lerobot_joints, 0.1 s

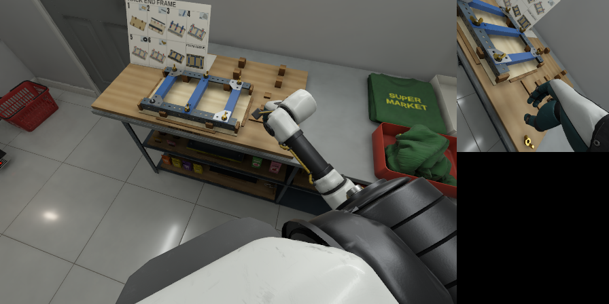R joints -3 32 115 16 -75 29, 426 -380 122, 0 0 -100, 96 -28 0, 21, tips 15 28 125, 24 64 125, 6 65 125, -10 41 66, -22 39 59. Torso joints 440. Base. Head -26 57. Camera 52 -35 709, 48 -23 -84, -44 -90 0
{"j1.pos": -3.3, "j2.pos": 32.1, "j3.pos": 115.1, "j4.pos": 15.7, "j5.pos": -75.5, "j6.pos": 29.0, "grip.pos": 22, "thumb_x.pos": 15.2, "thumb_y.pos": 28.4, "thumb_z.pos": 124.8, "index_x.pos": 23.9, "index_y.pos": 64.3, "index_z.pos": 125.0, "middle_x.pos": 5.8, "middle_y.pos": 65.1, "middle_z.pos": 125.5, "ring_x.pos": -9.8, "ring_y.pos": 40.7, "ring_z.pos": 65.5, "little_x.pos": -21.6, "little_y.pos": 39.3, "little_z.pos": 59.2, "t1.pos": 440.2, "forward.pos": 0.0, "left.pos": 0.0, "turn_left.pos": 0.0, "pan.pos": -25.9, "tilt.pos": 57.4}

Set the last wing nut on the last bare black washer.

{"j1.pos": -4.4, "j2.pos": 32.4, "j3.pos": 114.9, "j4.pos": 15.2, "j5.pos": -74.6, "j6.pos": 30.3, "grip.pos": 22, "thumb_x.pos": 15.1, "thumb_y.pos": 28.5, "thumb_z.pos": 124.8, "index_x.pos": 24.2, "index_y.pos": 63.9, "index_z.pos": 125.0, "middle_x.pos": 6.4, "middle_y.pos": 64.6, "middle_z.pos": 125.2, "ring_x.pos": -9.8, "ring_y.pos": 40.7, "ring_z.pos": 64.8, "little_x.pos": -21.4, "little_y.pos": 39.3, "little_z.pos": 59.3, "t1.pos": 440.2, "forward.pos": 0.4, "left.pos": 0.0, "turn_left.pos": 0.0, "pan.pos": -25.9, "tilt.pos": 57.3}
